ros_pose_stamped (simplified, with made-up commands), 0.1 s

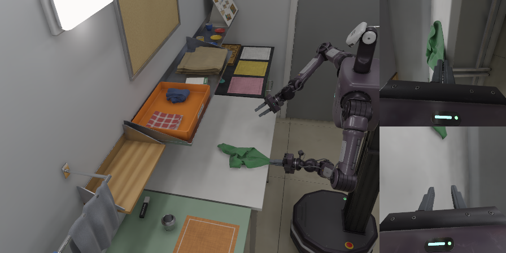R 533 -182 118, 77 33 -54, 57 0 82, 35. L 417 132 7, 97 -14 -19, -19 0 -98, 2. Base. Camera 362 1566 1324, 27 -76 -59, -96 -28 -8
right_pose: {position: {x: 0.5332, y: -0.1820, z: 0.1181}, orientation: {x: 0.562, y: 0.673, z: 0.429, w: 0.216}}
right_gripper: {position: 0.0350}
left_pose: {position: {x: 0.4172, y: 0.1317, z: 0.0069}, orientation: {x: -0.514, y: 0.576, z: -0.487, w: 0.409}}
left_gripper: {position: 0.0019}
base: {forward: 0.0000, left: 0.0000, turn_left: 0.000}

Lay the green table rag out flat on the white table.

right_pose: {position: {x: 0.5332, y: -0.1820, z: 0.1182}, orientation: {x: 0.562, y: 0.673, z: 0.429, w: 0.216}}
left_pose: {position: {x: 0.4202, y: 0.1322, z: 0.0204}, orientation: {x: -0.509, y: 0.581, z: -0.490, w: 0.405}}
left_gripper: {position: 0.0000}
base: {forward: 0.0001, left: 0.0000, turn_left: 0.000}
